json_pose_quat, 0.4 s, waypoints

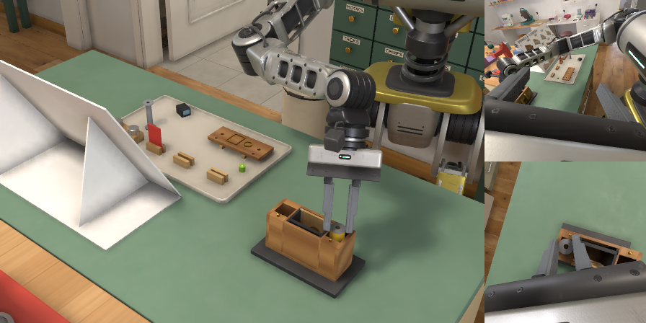R 622 -67 107, 50 10 -86, 18 -98 -1, 23. L 268 106 363, 9 -96 -26, -92 1 -38, 110. Base. Camera 1365 30 734, -78 -27 -57, -33 94 0
{"right": {"position": [0.622, -0.067, 0.107], "rotation": [0.027, -0.961, -0.086, -0.263], "gripper": 0.023}, "left": {"position": [0.268, 0.106, 0.363], "rotation": [0.310, 0.467, -0.640, 0.526], "gripper": 0.110}, "base": [0.000, 0.000, 0.000]}

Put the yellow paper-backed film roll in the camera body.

{"right": {"position": [0.622, -0.067, 0.100], "gripper": 0.001}}
